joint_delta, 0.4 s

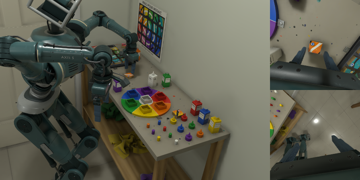R joints 1 130 6 102 131 -88 13, 361 -411 301, 0 0 -100, 0 -100 0, 110. L joints 95 84 -103 123 -94 83 -97, 345 367 58, 0 0 -100, -70 71 0, 60. Torso joints 329. Base. Camera 566 -1245 923, -9 84 -53, 99 15 7

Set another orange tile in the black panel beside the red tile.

R500500500500500500500500 L464491482487470455501500 B500500500
